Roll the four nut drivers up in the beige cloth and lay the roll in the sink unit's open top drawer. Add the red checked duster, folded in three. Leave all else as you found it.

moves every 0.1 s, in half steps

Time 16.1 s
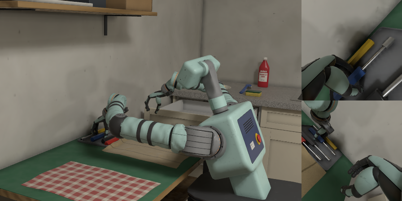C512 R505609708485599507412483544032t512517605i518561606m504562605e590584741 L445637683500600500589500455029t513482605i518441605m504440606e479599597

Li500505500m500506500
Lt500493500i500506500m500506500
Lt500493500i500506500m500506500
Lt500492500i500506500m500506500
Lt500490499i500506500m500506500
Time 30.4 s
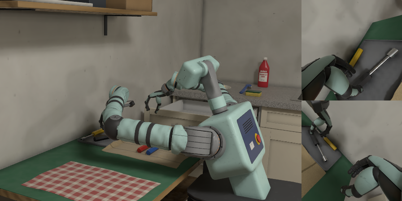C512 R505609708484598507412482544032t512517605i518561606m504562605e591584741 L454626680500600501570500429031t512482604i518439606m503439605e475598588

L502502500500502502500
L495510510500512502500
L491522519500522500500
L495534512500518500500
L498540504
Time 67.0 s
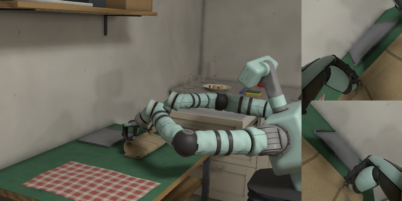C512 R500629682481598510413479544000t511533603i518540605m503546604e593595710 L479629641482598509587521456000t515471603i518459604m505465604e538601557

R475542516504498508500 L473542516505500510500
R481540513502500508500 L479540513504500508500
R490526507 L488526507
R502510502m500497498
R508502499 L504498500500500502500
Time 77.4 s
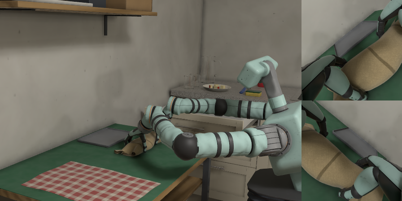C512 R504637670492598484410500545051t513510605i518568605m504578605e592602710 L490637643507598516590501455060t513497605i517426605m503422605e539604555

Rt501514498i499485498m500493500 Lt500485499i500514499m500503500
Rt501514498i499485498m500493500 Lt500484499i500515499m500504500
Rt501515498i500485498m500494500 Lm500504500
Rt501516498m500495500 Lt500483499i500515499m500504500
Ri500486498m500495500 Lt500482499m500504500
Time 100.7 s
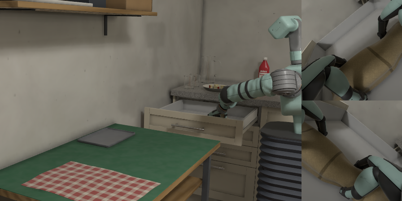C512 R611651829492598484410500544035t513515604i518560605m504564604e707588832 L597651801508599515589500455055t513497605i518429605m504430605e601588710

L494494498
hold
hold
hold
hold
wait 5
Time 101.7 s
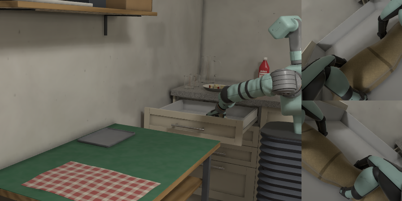C512 R610651829492598484410500544035t513515604i518560605m504564604e707588832 L596651802508598516589500455055t513497605i518429605m504430605e602588711

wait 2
R502498498t501515498i499488498m500501500 Lt501482499i499514499m500499500
Rt500501501i500502501m500510501 Lt500493501i500503501m500492500
Rt500482500i500523500m500520501 Lt500509499i500485499m500481498
Rt500471496i500533496m500524499 Lt500515497i500479497m500478497
Rt501471494i500532493m500522497 Lt500520494i500477494m500483497
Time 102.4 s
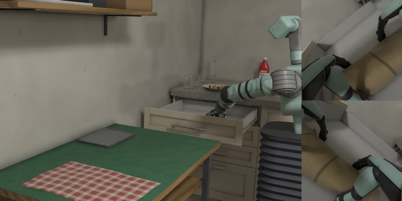C512 R610651830492598484410500544068t512501605i518579605m504582605e707588832 L596651801508598516589500455076t513504604i518417605m504413604e601588710

Rt500482495i500518495 Lt500514496i500487496m500491498
Rt500493497i500505498m500507498 Lt500506497i500495498
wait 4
R502496496
hold
hold
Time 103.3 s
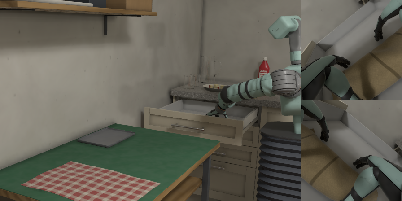C512 R610651830492598484410500544081t513483599i518595601m504596602e706588832 L596651801508598516589500455081t513516600i518405601m503405602e601588710

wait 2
R502496496
R502494496 L502494494
R502486496 L502484494
R502466496 L501464492e501474512
R504446498 L501446492e495462510
R504434500 L499436490e491456509
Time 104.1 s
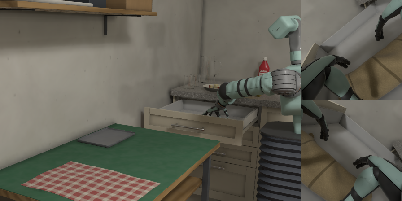C512 R610646830492598484410500545081t513483599i518595601m504596602e707583834 L596646801507598516589500455081t513516599i518405601m503405602e599582710

R502428498502500500500 L497430488498500500500e490456507
R497422490504500498500 L493422478496500500500e486456499
R493418480506500498500 L486418465494500502500e479456489
R488418469508500496500 L479418451490500505500e475452484
R485424459510500493500t500503502i500496502m500496502 L474424438488500505500t500498502i500504502m500504502
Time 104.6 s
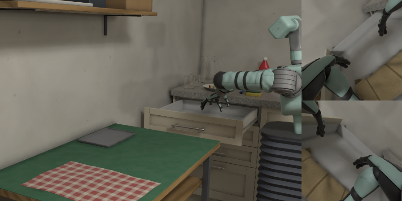C512 R609624827494599489411499545081t513483599i518595601m504596602e706572835 L592624794505599512590501455081t513516599i518405601m503405602e590568705

R481440449512500493500t500509504i500491504m500490503 L469440426488500505500t500492504i500509504m500510503
R476456439512500493500t500511505i500489504m500488503 L465458416486500505500t500490505i500512504m500512503
R474474434512500493500t500510504i500490503m500489502 L462476406486500505500t500490504i500510503m500511502
R476486437510500495500t500508501i500492501 L464488412488500505500t500492501i500508501
R488494461506500498500t500508501i500493501m500495500 L481496447492500502500t500492501i500507501m500505500
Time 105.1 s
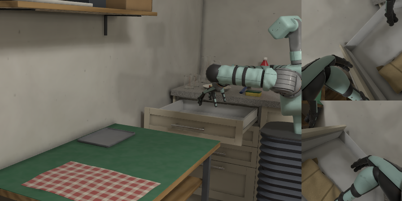C512 R603614812499600499411500545075t512495605i518582605m504582606e691572835 L583614772500600502589501455075t513505605i518418605m504418606e579559689

Rt500504500i500495500m500496500 Lt500496500i500505500m500504500
Rt500504500i500497500m500496500 Lt500496500i500503500m500504500
Rt500501500i500499500m499500500 Lt500498500i500501500m500501500
Rt500499500m500500499 Lt500501500
Rt500499500i500499500 L500498494t500501500i500501500m500500499
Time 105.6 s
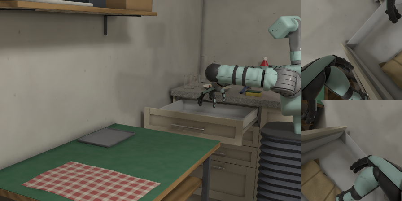C512 R602614811500600500411500545065t513500605i518577605m503578606e690572835 L582614771500600500589500455064t513499605i518423605m504422606e578558688

R498496492t500508501i500494501m500497500 L498498492t500492500i500506500m500503499
R496496492t501516500i500489500m500494500 L498498492t500484500i500510500m500506500
Rt501520500i500488500m500493500 Lt500501500i500499500m500501501
Rt500495499i500504499m500501500 Lt500504500
Rt499489499 L502498496t500507499m500497500
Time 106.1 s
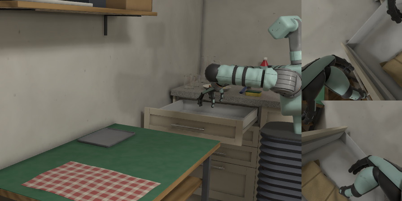C512 R601614810500600500411500545042t513515605i518566606m503573605e689573835 L581614770500600500589500455054t513493605i518428606m504425606e578558687

hold
Rt500495499i500504500
hold
B500502500
B500506500
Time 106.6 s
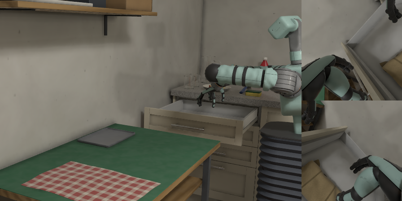C512 R602614810500600500411500545062t513502604i518577605m503577605e689573834 L581614770500600500589500455062t513498604i518424606m504423605e578558686

B500511500
B500516500
B499520500
B499524500
B500528500
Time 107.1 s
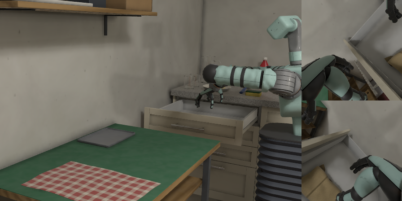C512 R597614802500600500411500545062t513502604i518577605m503577605e684573826 L577614761500600500589500455062t513498604i518424606m504423605e574559678

B500533500
R500498494 B499537500
B499541500
B499545500
B499548500
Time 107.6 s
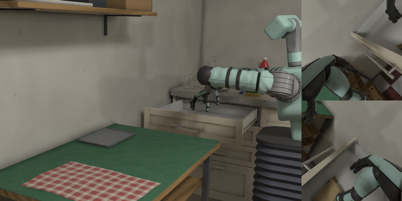C512 R588614782500600500411500545062t513502604i518577605m503577605e675573807 L568614742500600500589500455062t513498604i518424606m504423605e565558659

B500552499
B500555500
B499557500
B498560500
B498562500
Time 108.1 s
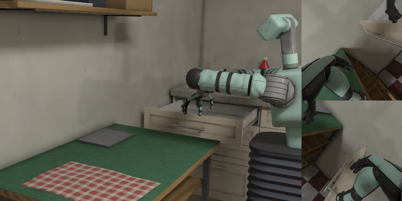C512 R575613755500600500411500545062t513502604i518577605m503577605e664572780 L555614715500600500589500455062t513498604i518424606m504423605e552558633

B499565500
B499567500
B499569500
B499571500
B498572500
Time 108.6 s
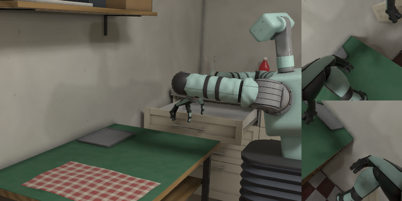C512 R559614721500600500411500545062t513502604i518577605m503577605e648572746 L538614681500600500589500455062t513498604i518424606m504423605e536558599

B498572500
B499574500
B499574500
B499574500
B499574500
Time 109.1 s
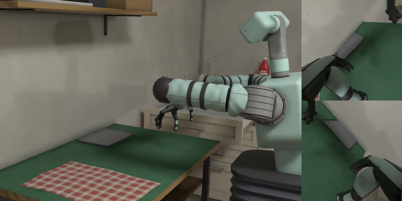C512 R541614684500600500411500545062t513502604i518577605m503577605e630572709 L521614644500600500589500455062t513498604i518424606m504423605e518558562

B498574500
B498574500
B499572500
B499571500
B499570500
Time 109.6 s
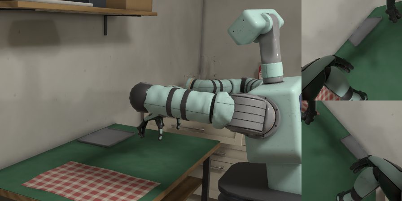C512 R524613648500600500411500545062t513502604i518577605m503577605e613572673 L503614608500600500589500455062t513498604i518424606m504423605e501558526

B499568500
B499566500
B498564500
B498561500
B499558500
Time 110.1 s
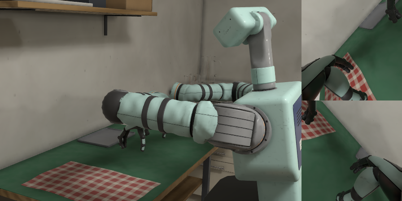C512 R508613615500600500411500545062t513502604i518577605m503577605e597572640 L488614575500600500589500455062t513498604i518424606m504423605e485558493

B499556500
B499553500
B499549500
B500545500
B500542500
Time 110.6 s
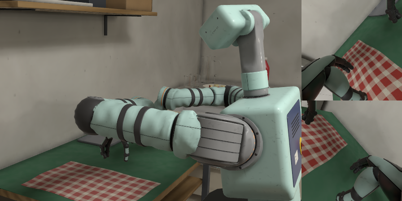C512 R495613590500600500411500545062t513502604i518577605m503577605e585572615 L475614549500600500589500455062t513498604i518424606m504423605e472558468

B499538500
B499534500
B499530500
B500526500
B500522500
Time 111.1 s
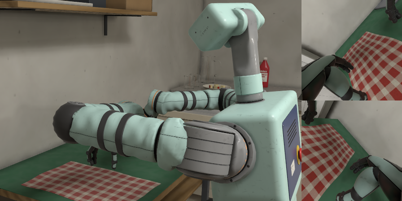C512 R488613573500600500411500545062t513502604i518577605m503577605e577572598 L467614533500600500589500455062t513498604i518424606m504423605e465558452

B500517500
B500513500
B500508500
B500504500
hold
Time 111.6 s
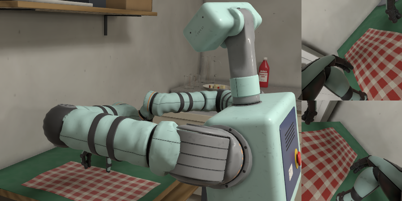C512 R485613568500600500411500545062t513502604i518577605m503577605e574572593 L464614527500600500589500455062t513498604i518424606m504423605e462558446

hold
hold
hold
hold
R498528494 L496528494
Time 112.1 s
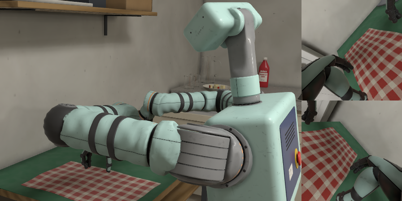C512 R485614568500600500411500545062t513502604i518577605m503577605e574572593 L464614528500600500589500455062t513498604i518424605m504423605e462558446

R494558494 L492558495500500502500
R490568495502502502500 L490568495502502502500
R490568495 L490566495502502502500
R494562494 L492560495
R496554494 L496554494
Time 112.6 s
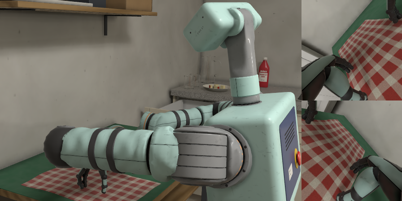C512 R482632567499600501411499546062t513502604i518577605m503577605e572583590 L461632527499600500589501454062t513498604i518424605m504423605e462570445

R498542494 L498542496
R502530496 L502530496
R502514498 L502514496
R502504496
hold
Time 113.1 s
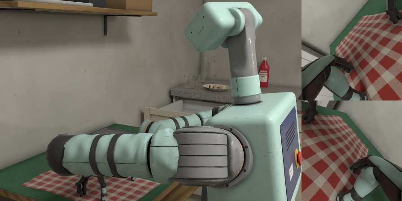C512 R481638567499600501411499546062t512502604i518577605m503577605e572588589 L461638527499600501589501454062t513498604i518424605m504423605e462574445

hold
Lm500501500
R502502498t500505500i500497500m500497500 L502502498t500495500i500502500m500503500
Rt500507500i500495500m500495500 Lt500493500i500504500m500505500
Li500504500m500505500
Rt500507500i500495500m500495500 Lt500493500i500504500m500505500
Ri500495500m500495500 Li500504500m500505500
Rt500507500i500495500m500495500 Lt500493500i500505500m500505500
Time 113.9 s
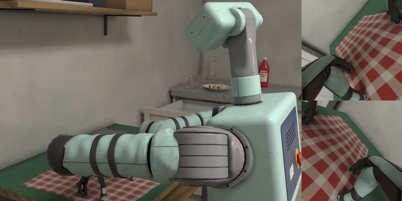C512 R481638567499600501411499546054t512505604i518570605m503572605e572588589 L461638527499600501589501454054t513495604i518430605m504427605e463574445

Ri500495500m500495500 L502502496i500505500
Ri500495500m500495500 Li500505500m500505500
Rt501506501i500495500m500495500 Lt500494500i500505500m500505500
Rt501506501i500495500m500495500 Li500505500m500505500
Ri500495500m500495500 Lt500494501i500505500m500505500
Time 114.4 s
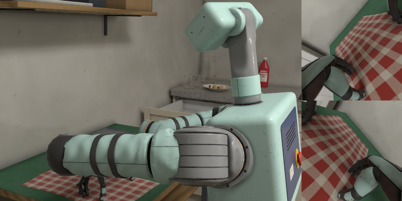C512 R482638567499600501411499546045t512507605i518564606m503566605e572588589 L461638527499600501589501454045t513492604i518436606m504432605e462574445

Ri500495500m500495500 Li500506500m500505500
Rt500504500i500494500m500495500 Li500506500m500505500
Ri500494500m500495500 Li500506500m500505500
Ri500494500m500495500 Li500506500m500505500
Rt500505500i500493500m500495500 Lt500495500i500506500m500505500
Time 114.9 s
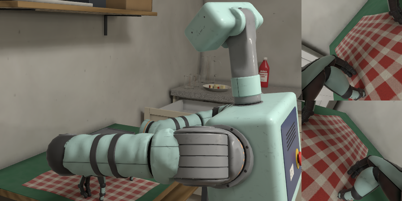C512 R481638567499600501411499546039t512508605i518560606m503560605e572588589 L461638527499600501589501454037t513491605i518443606m504439605e462574445

Ri500492499m500495500 Li500507500m500505500
Rt501505500i500497499m500495500 Lt500499499i500508499m500505500
Rt501506500m500495500 Li500505499m500505500
Rm500495500 Li500503499m500505500
Rt501507500m500495500 Lm500505500
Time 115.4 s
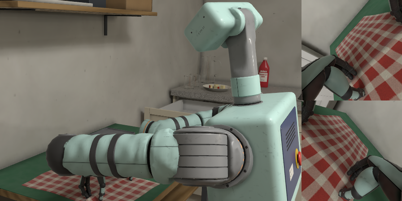C512 R481638567499600501411499546031t512511605i518556605m503552605e572588589 L460638527498600501589502454031t513490604i518446606m504447605e462574445

Rm500495500 Lm500505500
Rt501508500m500495500 Lm500506500
Rt501503500m500494500 Lm500506499
Rm500494499 Lm500506499
Rt501508499i500497500m500497499 Lm500506499
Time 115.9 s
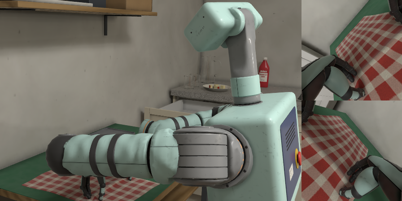C512 R481638567499600501411499546027t512512605i518556605m503547606e571588589 L460638527498600501589502454027t513490604i518446606m504455605e462574445

Rt501516497i500493498m500496497
Rt502523495i499488497m501494497 Lm500504500
Rt502524494i499489496m501494497 Lm500504500
Rm500495498 Lm500504500
Rt501509498i500495499m500495499 Lt500492500i499505499m500500499
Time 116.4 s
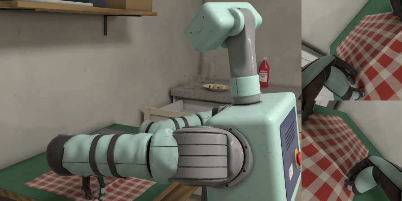C512 R481638567499600501411499546000t514532601i517545602m504542603e572588589 L460638527498600501589502454024t513490604i518446606m504461605e462574445

Rm500495499 Lt501484498i499510497m500502498
Rt501508498i500495499 Lt501477496i499515495m500504497
Rt501510497i500493498m500493498 Lt502478496i499514495m500505498
Ri500492497 Lm501506498
Rt501511496m501492497 Lt500491497i500507498m501505499
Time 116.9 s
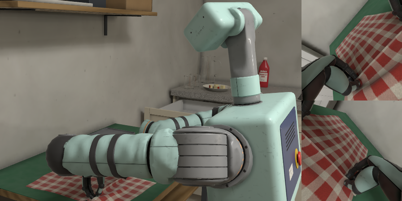C512 R481638567499600501411498546000t514532602i518544603m503540604e572588589 L461638527499600501589501454000t514471602i517458602m504464603e462574445

Rt501512495i499492497 Lt500490497i500508498
hold
Rm499493497 Lt500489497i499508498
Ri499492497 Lt500488496i499508497
Lt500487496i499508497
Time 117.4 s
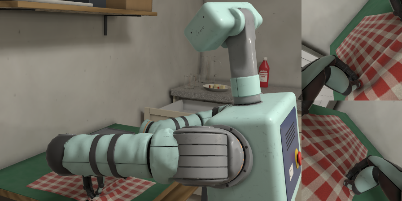C512 R481638567499600501411498546000t514531603i517544604m505538605e572588589 L460637527499600501589502454000t514472603i516461603m505466603e462574445

Ri500491497m499493497 Li500509496
Rt501514495
R502500498 L502502496t501486495
R498488500i499491496 L498488498
R494472500t501515495i498490496 L494474500
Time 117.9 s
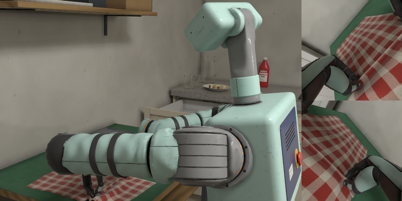C512 R481636567499600501411499546000t514531603i518543604m503538605e571587589 L460636528499600501589501454000t514473603i515461603m505466603e462574445

R492462502500502498500 L492464501500500498500
R492462502 L494464500
R496476500t501516494i500489495 L498476498
hold
hold
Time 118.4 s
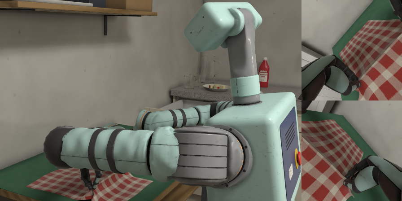C512 R479630568500600501411500546000t515532603i519544605m503538605e569583590 L458630528500600501589501454000t514473603i515461603m505466603e462570445

L502500498
hold
hold
hold
R504500498 L504500496
hold
hold
L504500496
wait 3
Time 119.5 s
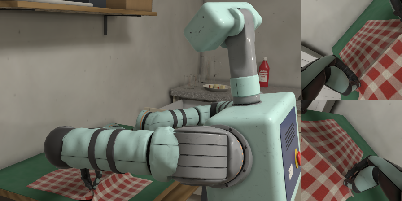C512 R479630568500600501411500546000t515532603i519544605m503538605e570583590 L459630528500600501589501454000t514473603i515461603m505466603e462570445

R490458505502500508500 L490456505502500508500
R479416513507498514500 L479414513507500514500e501458508
R477400515509498515500 L477400513509500515500
R475398516509500517500 L477402513509500517500
R475400516509500519500 L477402513509500517500
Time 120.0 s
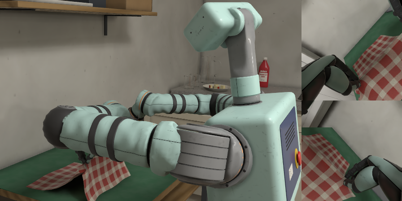C512 R473610572488599506412487545000t515532603i519544605m503538605e569576591 L453610532488599507588514454000t514473603i515461603m505466603e461559445

R475402516509500517500 L475402514509500517500
R475402516509500517500 L475402516509500517500
R475400516509500517500 L477402515509500517500
R475400516509500517500 L477402513509498517500e511468509
R475402516509500519500 L477402513509498519500e513468509
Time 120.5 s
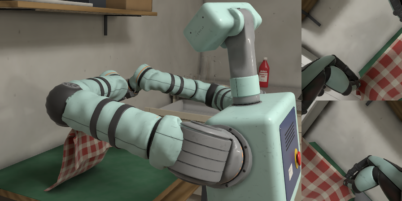C512 R465583578472595514415469543000t515532603i519544605m503538605e565567592 L445583538472595514585531457000t514473603i515461603m505466603e463547446

R475404516509500519500 L477402513509500519500e513474511
R475402516511500517500 L477402513509500517500e515474515
R475402514511500517500 L477404513511500517500e515478517
R477408511509500517500 L477410511511500517500e515482519
R488444507505500512500 L486444505
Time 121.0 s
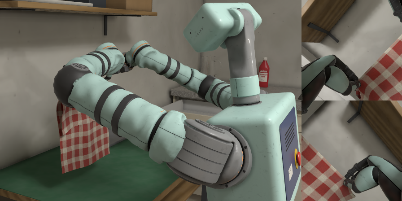C512 R457555583457587523422451539000t515532603i519543605m503537605e559559590 L436555543456587523578549461000t514473603i515461603m505466603e467537448

R500480500 L500482498502500504500
L504498496
hold
R502498496
hold
